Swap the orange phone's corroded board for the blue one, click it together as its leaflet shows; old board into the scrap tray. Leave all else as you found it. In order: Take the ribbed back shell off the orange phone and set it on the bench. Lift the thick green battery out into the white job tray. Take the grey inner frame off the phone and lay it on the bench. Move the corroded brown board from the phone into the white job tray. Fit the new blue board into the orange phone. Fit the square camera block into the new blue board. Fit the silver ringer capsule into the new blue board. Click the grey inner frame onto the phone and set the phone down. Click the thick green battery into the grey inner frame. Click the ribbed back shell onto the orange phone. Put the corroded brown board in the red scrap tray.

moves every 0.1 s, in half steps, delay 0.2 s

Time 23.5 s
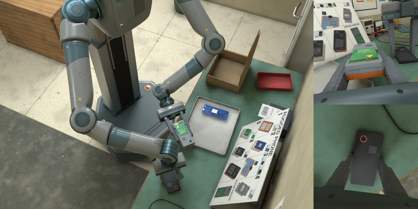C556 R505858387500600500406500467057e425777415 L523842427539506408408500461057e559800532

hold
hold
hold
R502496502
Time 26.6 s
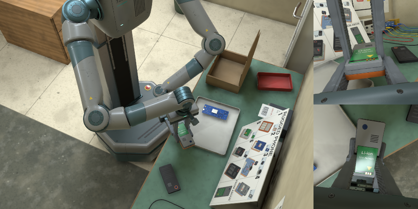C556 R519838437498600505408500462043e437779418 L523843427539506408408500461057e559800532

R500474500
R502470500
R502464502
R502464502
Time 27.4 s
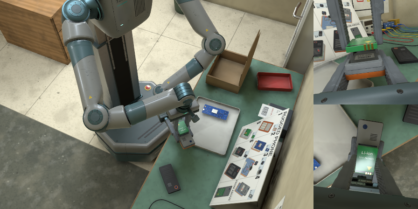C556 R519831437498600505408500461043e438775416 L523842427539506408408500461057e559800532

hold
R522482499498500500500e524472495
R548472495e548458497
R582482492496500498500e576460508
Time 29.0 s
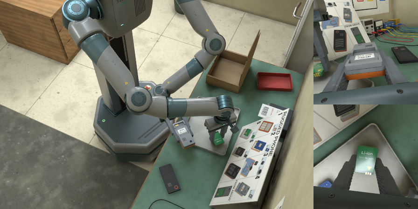C556 R560854433500600500408500462043e475774435 L523842427539506408408500461057e559800532

R498510502500500500500
hold
hold
hold
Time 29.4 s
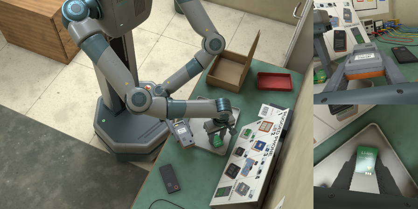C556 R560858433500600500408500462043e475777436 L523842427539506408408500461057e559800532

R498504502500500500510
hold
hold
hold
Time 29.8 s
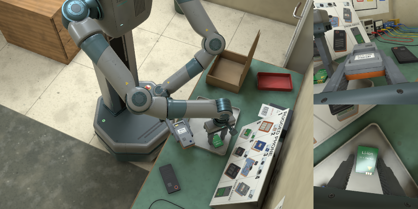C556 R560858433500600500408500462053e476777436 L523842427539506408408500461057e559800532

R498488502
R498460502
R498422502
R496388502502500500500
R478380503e483454464
R448388501504500502500e457464453
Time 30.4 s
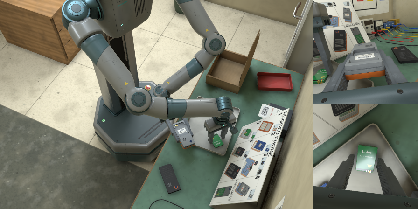C556 R560853433500600500408500462053e475775435 L523842427539506408408500461057e559800532

R412414500506500502512e427484444
R384444495506500504500
R366468494
R360486496504500504500
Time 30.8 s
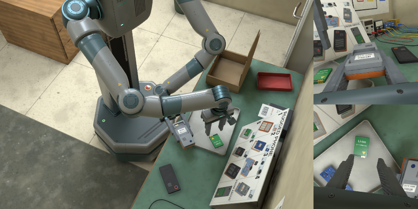C556 R553834433500600501408500462065e468768426 L523842427539506408408500461057e559800532

R370502499
R392520501506500502500
R426536502
R460540503
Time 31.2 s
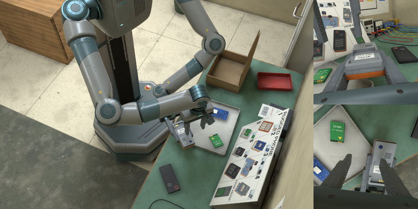C556 R531830432499600503408500462065e448769417 L523842427539506408408500461057e559800532

R486532504
R496518504500500502500
hold
hold
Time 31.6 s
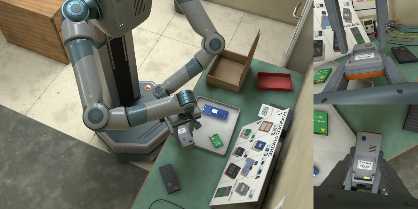C556 R521836432499600505408501462065e438773415 L523842427539506408408500461057e559800532

hold
hold
R500498502500500500460
R500498502500500500460
R500498502500500500460
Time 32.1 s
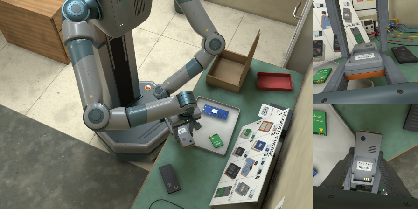C556 R521838432498600505408500462065e438773415 L523842427539506408408500461057e559800532

R500498502500500500490
R500498502500500500490 L500498502498500500510
R500498502498500500490 L500498504498500500506
L500498504
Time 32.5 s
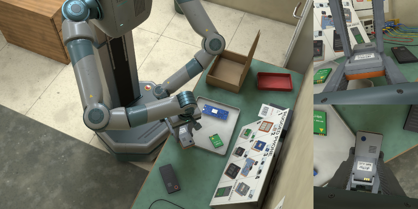C556 R521838432498600505408500461052e438773415 L523842427539506408408500461057e559800532

L500498504500500500500
L500500502
L500504502
L500506502
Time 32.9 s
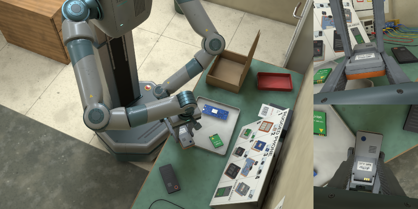C556 R521838432498600505408500462052e438773415 L523842427539506408408500461063e559800533

hold
hold
hold
L500498502500500500460
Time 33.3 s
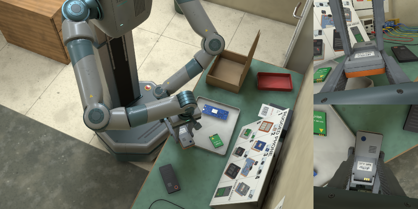C556 R521838432498600505408500461052e438773415 L523843427539506408408500461063e559801533

L500498502500500500460
L500498502498500500490
L500498504498500500490
R500492502 L500498504500500500490
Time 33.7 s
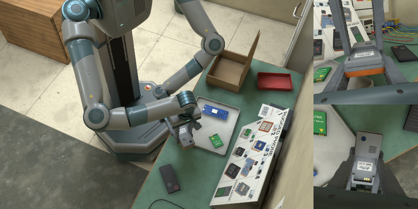C556 R521838432498600505408500462052e438773415 L523844427539506408408500461057e559801533

R500484502
R500476502
R500472502
R500468502
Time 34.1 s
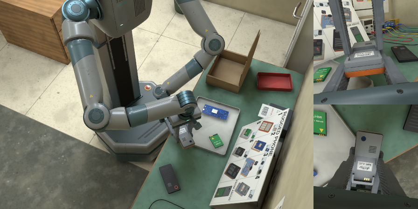C556 R521837432498600505408500461052e438773415 L523843427539506408408500461057e559801533

R502464502
R502460502
R500468500502500502500
R500480502
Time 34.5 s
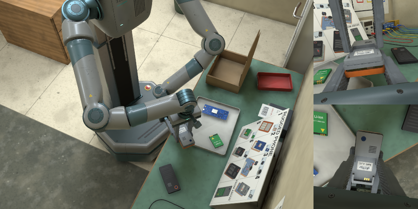C556 R521834431499600504408500462052e439771415 L523843427539506408408500461057e559801533

R500486502
hold
hold
hold
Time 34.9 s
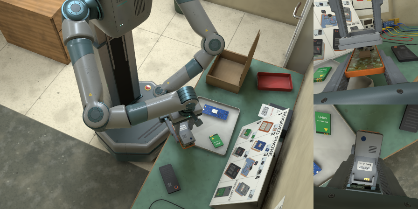C556 R521829431498600505408500461052e439769414 L523844427539506408408500461057e559801533

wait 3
R498500502
hold
hold
L500498502
hold
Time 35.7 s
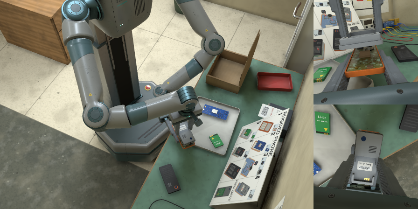C556 R521830431498600505408500461052e439769414 L523844427539506408408500461057e559801533

hold
R507476478498502500500
R513458450
R520460413496504498500
R525486389496504498500
R527512373496504498500
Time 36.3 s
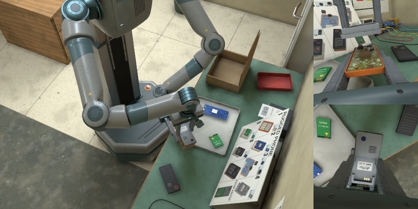C556 R522826426498600505407500462052e440767413 L523844427539506408408500461057e559801533

R527528371496504498500
R525544377494504498500
R525562389494504498500
R518588416492504498500e541536527
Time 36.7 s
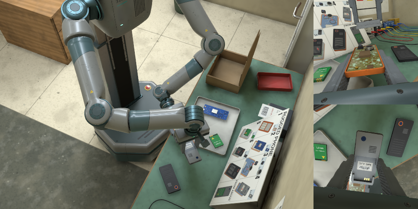C556 R527828405499600504406500465052e443763413 L523844427539506408408500461057e559801533

R511610448e535550531
R505618478494502498500
R502610494496502498500
R500584502
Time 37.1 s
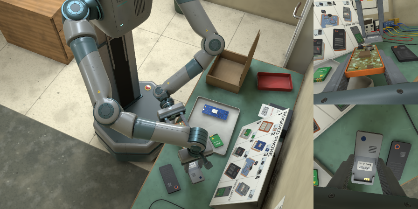C556 R530843391499600502406500467052e449767416 L523844427539506408408500461057e559801533

R500558506
R500528504
hold
hold
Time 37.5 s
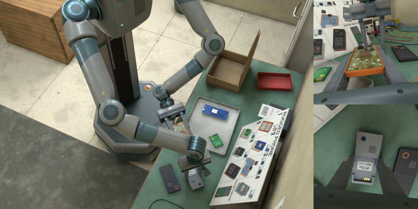C556 R530857390500600501405500467052e452774420 L523844427539506408408500461057e559801533

hold
R500506502498500500511
hold
hold
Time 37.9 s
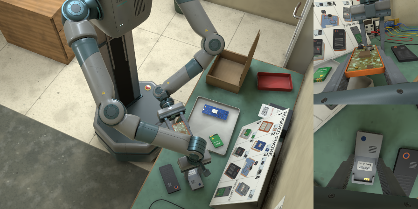C556 R530857390500600500405500467055e452774420 L523844427539506408408500461057e559801533

hold
R498490506
R498468510
R496444518
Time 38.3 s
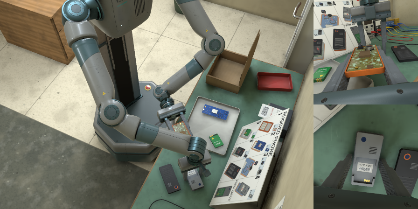C556 R530858390500600500405500467063e452774421 L523844427539506408408500461057e559801533

R491424542502498500500
R484418570
R480414593504496500500
R477414603504496502465
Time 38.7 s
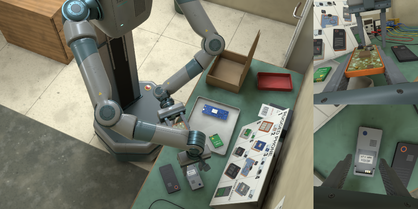C556 R529850394500600500406500467063e449772418 L523844427539506408408500461057e559801533

R477414605
R477416607504496502500
R477420609504496502500
R475430609506496502500e496496498
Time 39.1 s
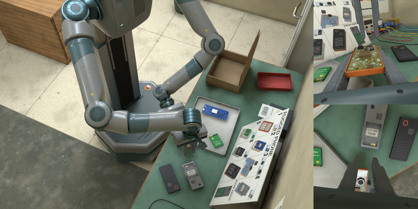C556 R526835410500600501406500465028e441768414 L523844427539506408408500461057e559801533

R477470599506496504500
R482518584
R489562556504496502500
R493580530
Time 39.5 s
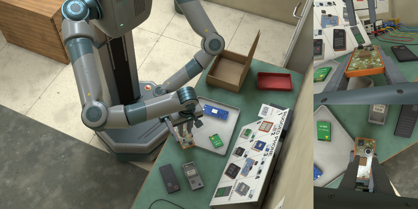C556 R522826428499600503407500463028e439767413 L523844427539506408408500461057e559801533

R498570512
R498550506
R500526504
hold
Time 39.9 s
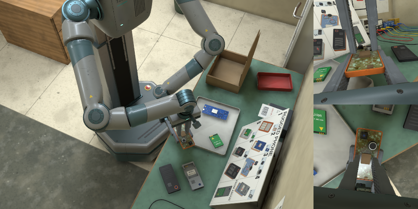C556 R521838433498600504408500462028e438774416 L523844427539506408408500461057e559801533

hold
L500494502
hold
R500502502500500500489
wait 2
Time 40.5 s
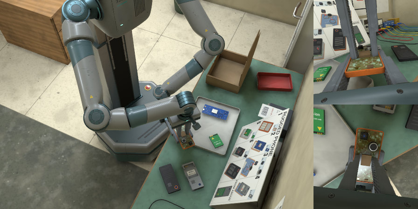C556 R521840433498600505408500462028e438775416 L523844427539506408408500461057e559801533

hold
R498496502
R500472500500498500495
R502444502498494500500
R516430508498480500500
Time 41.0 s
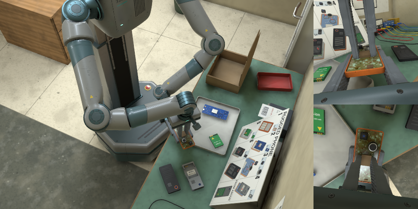C556 R521840433498600505408500462021e438775416 L523844427539506408408500461057e559801533

R531438523498468500500
R559470540498456498500
R577502556498454498500
R592526566498452498500
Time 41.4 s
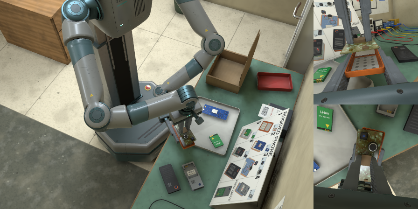C556 R523831434498600504412500453021e441770415 L523843427539506408408500461057e559801533

R596538573496452496500
R598544573496452496500
R594550571496452496500
R584558564498452496500e582524562
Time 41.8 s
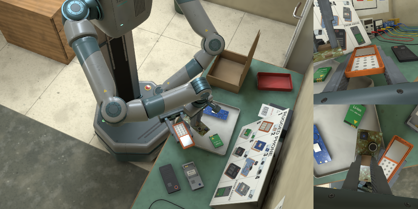C556 R537834444498600503428500430021e456770421 L523844427539506408408500461057e559801533

R571570554498454496500e566530560
R545582535498462496500e539538549
R522590517498474496500
R504576504
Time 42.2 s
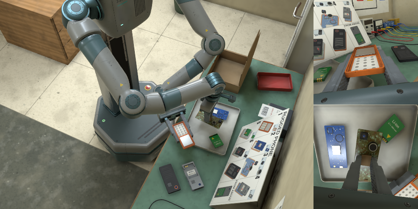C556 R552844455499600501451500413021e471773431 L523844427539506408408500461057e559801533

R498554500
R498526500
R498510502
R498506502
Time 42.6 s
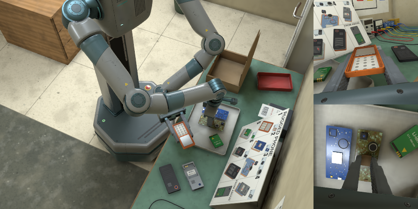C556 R555857457500600500461500408021e473779436 L523844427539506408408500461057e559801533

hold
hold
R498506502500500500510
R498506502500500500507
hold
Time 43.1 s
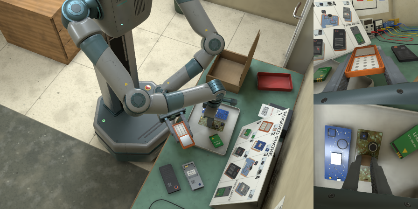C556 R555858457500600500461500408021e473779436 L523844427539506408408500461057e559801533

hold
R498492504
R502468512
R511450534
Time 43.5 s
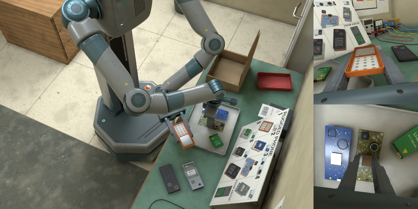C556 R555858457500600500462500408029e473779436 L523844427539506408408500461057e559801533

R528442569
R534462585
R532492579
R519510551
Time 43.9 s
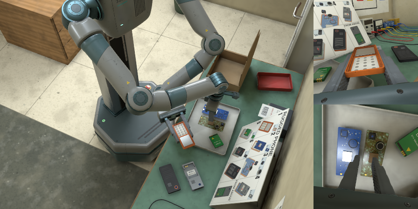C556 R558851463501600500461500408028e476777436 L523844427539506408408500461057e559801533

R507512526
hold
hold
hold
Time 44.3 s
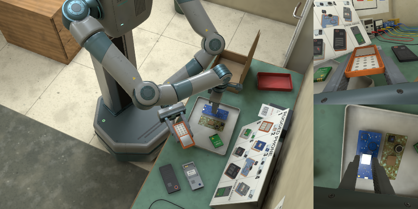C556 R562852472500600500461500408028e482777442 L523844427539506408408500461057e559801533

hold
hold
R498498500
R498498498
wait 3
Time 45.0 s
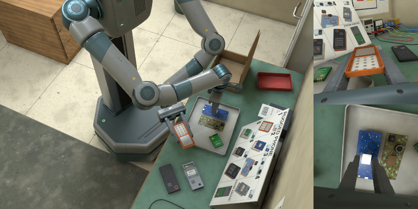C556 R561852472500600500461500408028e482777442 L523844427539506408408500461057e559801533

R498516500
R496532500
R496534500
hold
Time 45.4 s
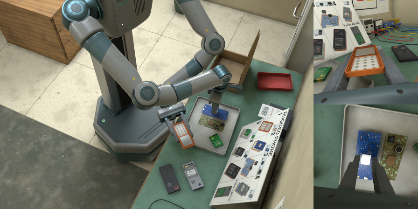C556 R561853471500600500461500408028e482777442 L523844427539506408408500461057e559801533

R498504500498502500500
R498504500
hold
hold
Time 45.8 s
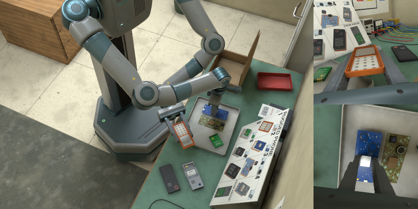C556 R561856471500600500461500408028e482779443 L523844427539506408408500461057e559801533

R498504500500500500489
hold
R498504500
hold
R498500500e500508504
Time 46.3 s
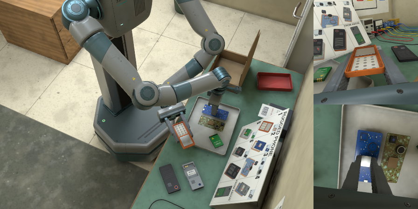C556 R561856471500600500461500408021e482779443 L523844427539506408408500461057e559801533

R492476496500502500495
R484450486500508502500
R461430463500518502500
R438428440502530502500
R418432424502538502500
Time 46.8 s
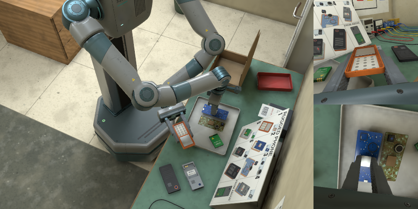C556 R560853471500600500460500408021e481778442 L524844427539506408408500461057e559801533

R410436416504542502500e414484428
R408436414502544502500e412484434
R410436416502544504500e410482440
R410436416502544504500
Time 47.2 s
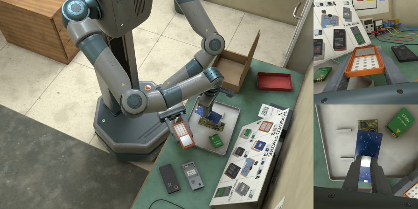C556 R549841459500600501442500418021e469774430 L523844427539506408408500461057e559801533

R410438416502544504500
R412448416502546504500
R418462422502546502500
R437504444502540502500
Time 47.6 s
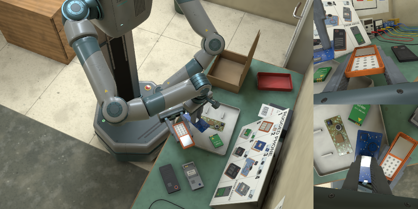C556 R533831444499600502423501436021e453770419 L523844427539506408408500461057e559801533

R461546471502534502500
R482568492
R494558500498510502500
R498534504
